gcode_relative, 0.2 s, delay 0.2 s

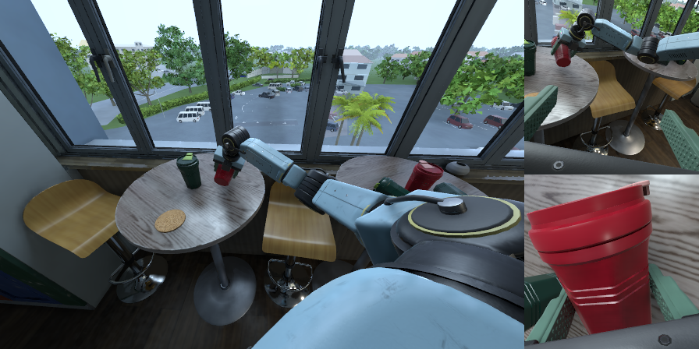R 635 -341 1117, 48 2 -88, -67 -63 -38, 71. L 337 156 1339, 14 -96 -24, -99 -15 -1, 110. Camera 86 -58 1544, 60 -54 -59, -66 -75 0

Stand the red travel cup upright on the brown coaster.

T1 G91 G1 X-4.1 Y8.7 Z6.5 A-2.0 B-5.7 C4.9 S61.5
